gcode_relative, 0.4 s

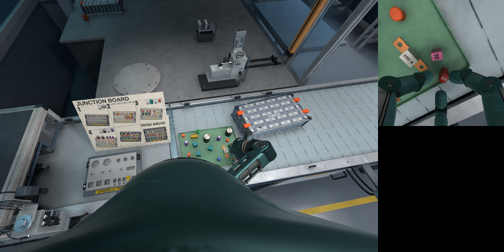R 343 -264 55, 0 0 -100, -85 -52 0, 28, tips 0 -22 152, 19 11 152, -19 11 152. Base. Camera 96 -5 843, 50 -4 -87, -8 -100 0

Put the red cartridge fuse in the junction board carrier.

G91 G1 X-0.1 Y0.2 Z-19.3 A0.0 B0.0 C0.0 S27.3
